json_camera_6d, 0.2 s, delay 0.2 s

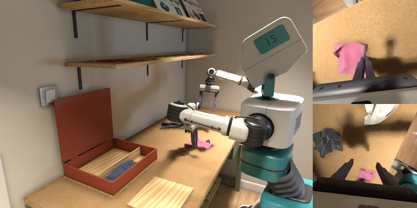R 353 35 1576, -12 99 4, 87 12 -49, 89. L 231 254 1353, 10 92 37, -60 35 -72, 6. Base. Camera 596, -1 -97 -25
{"right": {"position": [0.353, 0.035, 1.576], "rotation": [0.487, 0.027, 0.873, 0.865, 0.120, -0.487], "gripper": 0.089}, "left": {"position": [0.231, 0.254, 1.353], "rotation": [0.790, 0.151, -0.594, -0.605, 0.350, -0.715], "gripper": 0.006}, "base": [0.000, 0.000, 0.000]}

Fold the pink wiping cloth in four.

{"right": {"position": [0.353, 0.035, 1.577], "rotation": [0.487, 0.027, 0.873, 0.865, 0.119, -0.487], "gripper": 0.089}, "left": {"position": [0.233, 0.245, 1.353], "rotation": [0.790, 0.147, -0.595, -0.606, 0.336, -0.721], "gripper": 0.005}, "base": [0.000, 0.000, 0.000]}
